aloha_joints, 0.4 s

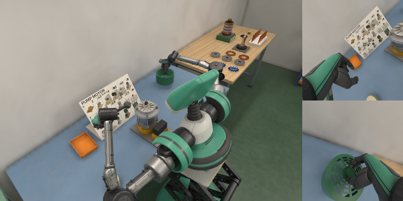R joints 133 65 -118 77 -102 61 -139, 646 -483 148, 0 0 -100, 90 -43 0, 27, tips 15 27 124, 26 69 125, 7 68 125, -10 42 57, -22 41 52. L joints 86 90 -20 122 103 -99 27, 382 328 332, -1 0 -100, -99 17 1, 14, tips 15 -27 124, 15 -68 126, 6 -44 74, -10 -40 66, -21 -40 59. Torso joints 150. Base. Camera -197 633 1056, 51 -55 -66, -75 -66 -3
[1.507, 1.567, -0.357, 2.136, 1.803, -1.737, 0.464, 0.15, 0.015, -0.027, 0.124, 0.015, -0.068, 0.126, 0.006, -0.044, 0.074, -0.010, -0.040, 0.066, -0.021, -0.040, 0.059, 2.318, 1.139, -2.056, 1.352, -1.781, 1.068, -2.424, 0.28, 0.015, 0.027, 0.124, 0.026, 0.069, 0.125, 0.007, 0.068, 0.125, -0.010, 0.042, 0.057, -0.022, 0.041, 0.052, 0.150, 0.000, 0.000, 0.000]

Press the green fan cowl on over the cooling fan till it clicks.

[1.506, 1.571, -0.357, 2.137, 1.805, -1.734, 0.463, 0.15, 0.015, -0.026, 0.124, 0.015, -0.067, 0.126, 0.006, -0.044, 0.074, -0.010, -0.040, 0.066, -0.021, -0.040, 0.059, 2.468, 1.196, -2.024, 1.654, -1.776, 1.229, -2.354, 0.13, 0.020, 0.067, 0.105, 0.021, 0.046, 0.117, 0.006, 0.047, 0.116, -0.010, 0.042, 0.056, -0.021, 0.042, 0.051, 0.149, 0.000, 0.000, 0.000]
